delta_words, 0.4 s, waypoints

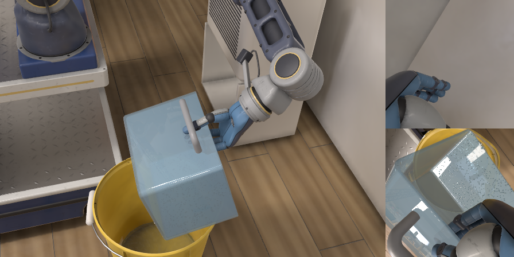R 15 645 616, -97 7 -23, 7 100 2, 0, tips 12 30 104, 18 41 104, 3 42 104, -10 41 101. L 107 385 1224, 77 11 -63, -62 -9 -78, 81, tips 13 10 103, 18 -89 104, 3 -89 105, -11 -90 102. Camera 1153, 2 72 70, 100 -3 0

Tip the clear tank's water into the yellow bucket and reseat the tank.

R right 32 up 12 near 7 tipaway 5 ccw 5 tipright 16t503530484i497482490m500495498r500499500 L right 0
